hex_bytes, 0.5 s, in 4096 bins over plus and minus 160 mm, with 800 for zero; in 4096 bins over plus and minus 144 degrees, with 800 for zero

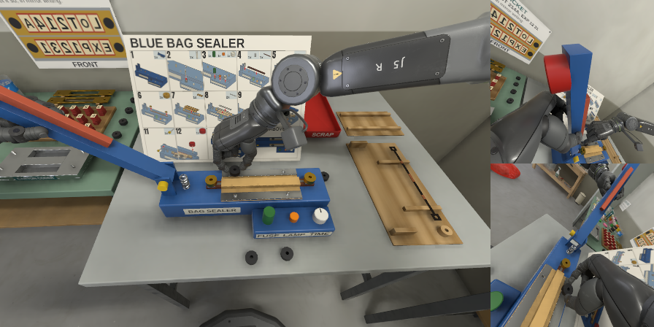R -19 359 287, 0 100 1, -100 0 -1, 11, tips 11 28 124, 17 64 125, 7 44 64, -10 41 58, -22 42 52. L -291 204 247, 98 17 4, 4 0 -100, 16, tips 15 -25 124, 15 -66 126, 6 -45 62, -10 -43 55, -22 -41 51. Base. Head -4 40. Camera 447, 1 77 64, 100 -1 0

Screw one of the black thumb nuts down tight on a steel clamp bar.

7FB7F783D7FC803689D1981F7DB8007F28348008007FC8458037FB8237FD7F081C7FC7FB7FC800800800FD0800800800800800800800800800800800800800800800800800800800800
